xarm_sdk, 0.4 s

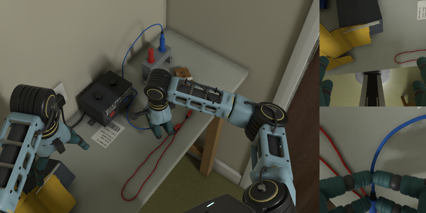R 495 -328 35, 0 0 -100, 92 -39 0, 0, tips 19 -7 109, 19 7 109, -19 11 108, -19 -10 108. L 498 -1 269, 0 0 -100, 0 -100 0, 112, tips 19 66 131, 19 -66 131, -19 -66 131, -19 66 131. Base. Camera 26 138 1093, 41 -41 -82, -71 -70 0
right.set_servo_cartesian([494.8, -327.9, 34.7, -180.0, -0.2, 67.0])
right.set_gripper_position(0)
right.move_thumb(18.6, -6.6, 108.7)
right.move_index(18.6, 6.8, 108.7)
right.move_middle(-18.6, 10.7, 108.5)
right.move_ring(-18.6, -10.2, 108.4)
left.set_servo_cartesian([498.1, -0.7, 268.8, -179.9, 0.1, 0.0])
left.set_gripper_position(850)
left.move_thumb(18.6, 66.1, 131.0)
left.move_index(18.6, -66.1, 131.0)
left.move_middle(-18.6, -66.1, 131.0)
left.move_ring(-18.6, 66.1, 131.0)
base.move(0.0, 0.0, 0.0)

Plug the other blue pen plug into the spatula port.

right.set_servo_cartesian([490.8, -348.0, 41.6, -179.8, -0.1, 88.3])
right.move_thumb(18.6, -2.5, 105.9)
right.move_index(18.6, 1.0, 104.9)
right.move_middle(-18.6, 4.6, 104.8)
right.move_ring(-18.6, -4.2, 104.7)
left.set_servo_cartesian([498.2, -0.6, 268.7, -179.9, 0.1, 0.0])
base.move(-0.2, -0.3, 0.0)
